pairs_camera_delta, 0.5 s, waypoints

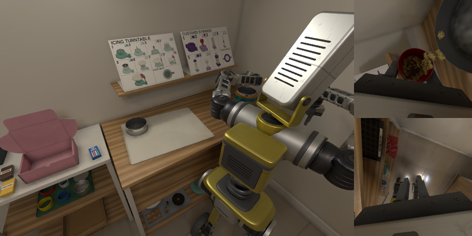R 733 26 960, 2 81 59, 88 26 -40, 20. L 503 -311 1301, -16 -29 94, -40 89 21, 56. Base. Camera 725, -2 -81 -58

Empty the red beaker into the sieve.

R: position x=+0 y=+0 z=+0 | L: position x=+10 y=-7 z=-17 rotation rx=+16.1 ry=-11.4 rz=+15.0 grip=-3 | base forward=+0 left=+0 turn_left=+0.0
